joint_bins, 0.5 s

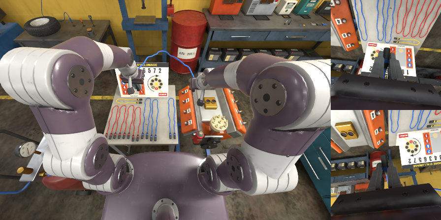R joints -5 -3 16 122 2 8 -2, 470 -146 1264, 59 6 -80, -10 100 0, 14. L joints -6 6 12 106 0 38 1, 469 148 1264, 29 -3 -96, 10 100 -1, 15. Torso joints 883. Base. Head 0 57. Camera 13 6 1745, 54 0 -84, 0 -100 0

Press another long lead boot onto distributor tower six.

124 130 127 126 107 129 152 0 134 129 128 128 133 127 119 0 128 114 52 129 128 128
